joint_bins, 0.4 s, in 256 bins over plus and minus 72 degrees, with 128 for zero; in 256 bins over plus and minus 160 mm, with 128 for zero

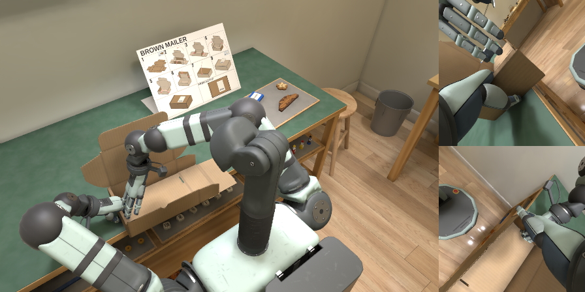R joints 145 -10 53 85 27 -58 -59, 396 77 923, -11 -46 -88, 5 88 -47, 23, tips 47 87 62, 22 121 81, 4 126 90, -15 121 82. L joints 136 25 1 101 -35 -42 -84, 460 162 815, -1 -16 -99, 1 99 -16, 3, tips 11 -34 104, 14 -49 105, 3 -51 105, -10 -53 101. Torso joints 564. Base. Camera -223 311 1753, 57 -44 -70, -61 -80 1

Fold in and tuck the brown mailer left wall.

126 126 128 126 128 129 129 74 128 128 128 128 128 128 128 128 128 128 128 128 127 128 128 128 128 128 128 0 128 128 128 128 128 128 128 128 128 128 128 128 128 128 128 128
